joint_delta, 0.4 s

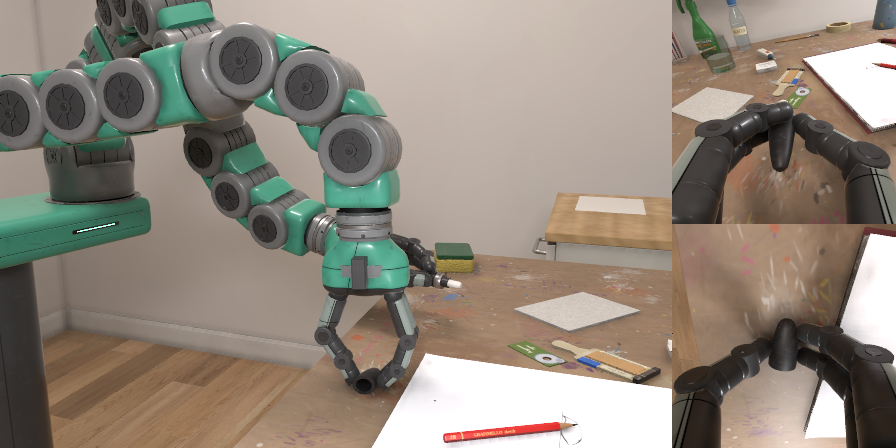R joints -9 30 -4 -3 -4 33 -6, 852 -29 18, 7 -5 -100, 93 37 5, 19, tips 0 -18 146, 12 18 147, -12 18 147. L joints -4 18 -11 30 22 -23 89, 825 166 75, 97 6 -22, 1 -98 -19, 7, tips 0 15 145, 12 -1 143, -12 -16 146. Camera 1177 -580 319, -54 81 -21, 83 55 -1

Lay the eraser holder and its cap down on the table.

R472493519507503496491483t500513495i500491497m500491497 L500500500500500500500493t500491496i500500500m500516494
